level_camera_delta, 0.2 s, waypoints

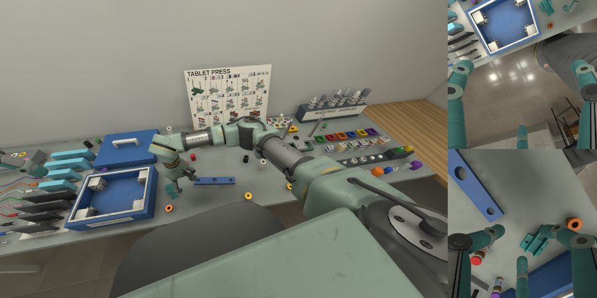R -182 598 297, 1 100 -1, -87 1 -49, 58, tips 0 -37 147, 32 19 147, -32 18 147. L -407 231 108, 0 100 0, 95 0 31, 142, tips 0 82 147, 71 -41 147, -71 -41 147. Base. Camera 681, 0 78 63, 100 0 0

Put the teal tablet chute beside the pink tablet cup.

R450510500501494501499t500500500i501500500m501500500 B500500500
